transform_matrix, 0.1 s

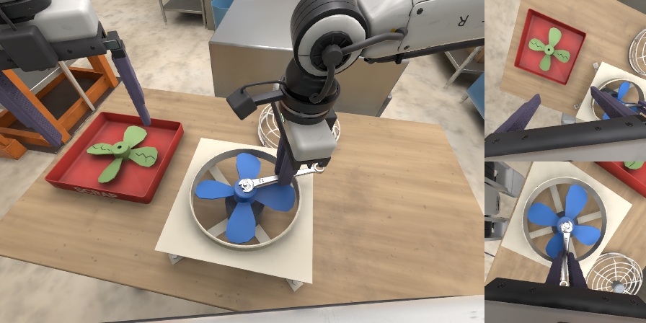R 375 -99 136, 4 0 -100, 100 8 4, 14. L 423 206 236, 0 0 -100, 26 -97 0, 128. Base. Head -4 53. Camera 146 -5 490, 60 -4 -80, -7 -100 0
right matrix: -0.084 0.996 0.042 0.375 0.996 0.084 0.000 -0.099 -0.004 0.042 -0.999 0.136; gripper: 0.014
left matrix: 0.965 0.261 0.002 0.423 0.261 -0.965 -0.001 0.206 0.002 0.001 -1.000 0.236; gripper: 0.128
base: 0.000 0.000 0.000
head: -0.067 0.927

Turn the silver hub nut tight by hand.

right matrix: -0.072 0.997 0.030 0.373 0.997 0.072 -0.002 -0.099 -0.004 0.030 -1.000 0.137; gripper: 0.000
left matrix: 0.965 0.261 0.004 0.421 0.261 -0.965 -0.001 0.206 0.004 0.002 -1.000 0.237
head: -0.066 0.927
